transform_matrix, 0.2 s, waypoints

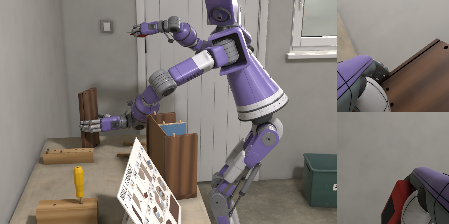R 557 -324 452, 67 -66 -34, 73 66 16, 33, tips -4 22 121, 21 65 124, 4 74 127, -16 67 122. L 658 276 146, 97 -23 -1, -23 -97 -1, 96, tips 16 21 119, 21 -111 121, 3 -110 124, -13 -109 121. Base. Camera -17 2176 791, 16 -94 -29, -99 -16 -1
right matrix: -0.120 0.730 0.672 0.557 0.361 0.663 -0.656 -0.324 -0.925 0.164 -0.344 0.452; gripper: 0.033; thumb: -0.004 0.022 0.121; index: 0.021 0.065 0.124; middle: 0.004 0.074 0.127; ring: -0.016 0.067 0.122
left matrix: 0.007 -0.227 0.974 0.658 -0.008 -0.974 -0.227 0.276 1.000 -0.006 -0.009 0.146; gripper: 0.096; thumb: 0.016 0.021 0.119; index: 0.021 -0.111 0.121; middle: 0.003 -0.110 0.124; ring: -0.013 -0.109 0.121
base: 0.000 0.000 0.000

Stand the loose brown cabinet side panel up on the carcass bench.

right matrix: -0.120 0.730 0.673 0.557 0.361 0.663 -0.656 -0.324 -0.925 0.164 -0.343 0.453; gripper: 0.018; thumb: 0.011 0.069 0.101; index: 0.020 0.040 0.113; middle: 0.004 0.056 0.121; ring: -0.013 0.061 0.120
left matrix: 0.007 -0.227 0.974 0.658 -0.008 -0.974 -0.226 0.276 1.000 -0.006 -0.009 0.146; thumb: 0.013 0.005 0.123; index: 0.021 -0.093 0.126; middle: 0.003 -0.099 0.126; ring: -0.011 -0.099 0.124
